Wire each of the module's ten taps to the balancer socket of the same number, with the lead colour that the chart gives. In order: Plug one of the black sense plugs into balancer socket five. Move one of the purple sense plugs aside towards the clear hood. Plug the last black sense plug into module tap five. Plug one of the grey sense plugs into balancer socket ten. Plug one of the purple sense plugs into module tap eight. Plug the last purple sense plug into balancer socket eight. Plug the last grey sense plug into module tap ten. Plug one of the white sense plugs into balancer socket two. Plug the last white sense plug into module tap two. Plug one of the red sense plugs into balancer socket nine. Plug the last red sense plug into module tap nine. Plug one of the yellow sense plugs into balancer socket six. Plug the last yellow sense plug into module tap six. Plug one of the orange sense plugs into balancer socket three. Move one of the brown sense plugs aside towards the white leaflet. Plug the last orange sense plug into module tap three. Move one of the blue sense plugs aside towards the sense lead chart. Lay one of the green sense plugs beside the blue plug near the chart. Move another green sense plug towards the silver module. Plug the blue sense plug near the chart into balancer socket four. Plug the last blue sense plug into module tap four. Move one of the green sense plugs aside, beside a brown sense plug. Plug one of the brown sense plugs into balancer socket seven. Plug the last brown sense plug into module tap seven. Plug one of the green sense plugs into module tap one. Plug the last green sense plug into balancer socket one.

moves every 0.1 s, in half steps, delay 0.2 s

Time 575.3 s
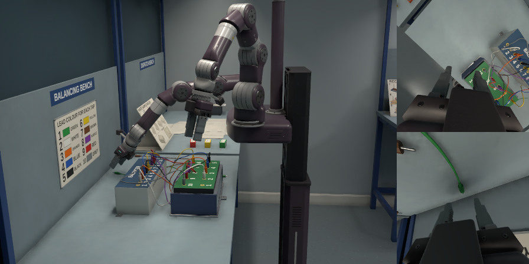C513 R395657744444577531452500412049e478567736 L493587598477597488452500588050e539487648

R502502500
R502508498
R500520498500498500500
R500532498500498502500
R500532500500498502500
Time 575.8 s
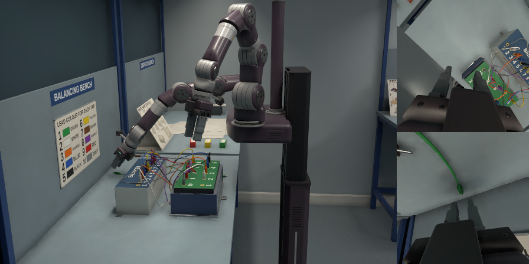C513 R394658743444577531452500412023e478568736 L493587598477597488452500588050e539487648

R502528500
R502518500
R502510500
R502504502
hold
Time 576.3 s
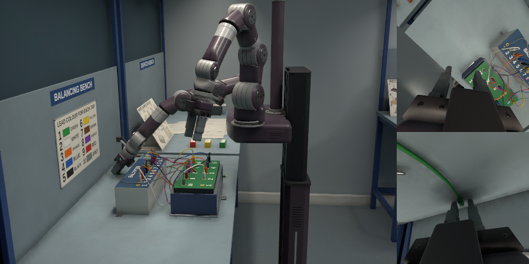C513 R394666743443576531453500412023e480578736 L493587598477597488452500588050e539487648

R502498502
R502498502500500500477
hold
hold
hold
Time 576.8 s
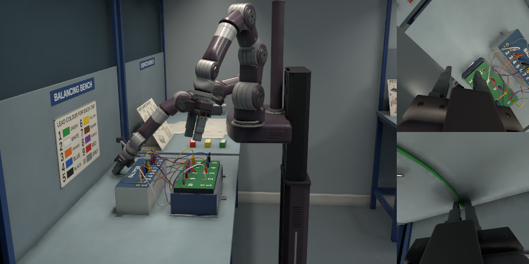C513 R394666743443576531453500412011e480579736 L493587598477597488452500588050e539487648

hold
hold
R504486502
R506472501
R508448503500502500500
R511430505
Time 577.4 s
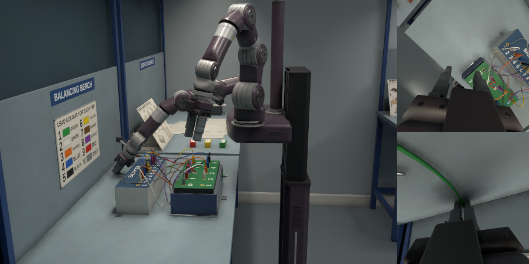C513 R394665743443576530453500412011e480578736 L493587598477597488452500588050e539487648

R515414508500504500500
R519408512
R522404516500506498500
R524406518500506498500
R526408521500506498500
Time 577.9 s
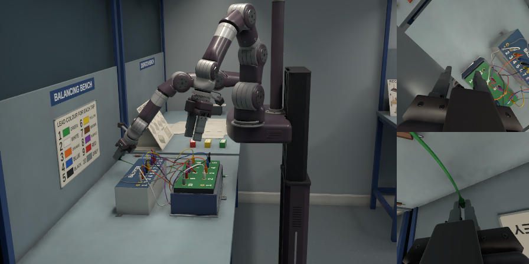C513 R397645744443576531451500413010e478556736 L493587598477597488452500588050e539487648

R529412529
R531418543500506498500
R532428557
R532442571500506500500
R529458583500506500500
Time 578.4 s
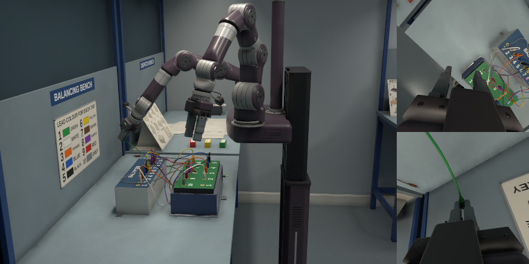C513 R403623752445576534448500415010e483532739 L493587598477597488452500588050e539487648

R524478592
R518496595500504500500
R512518591500506500500
R503536584
R494552573500504500500
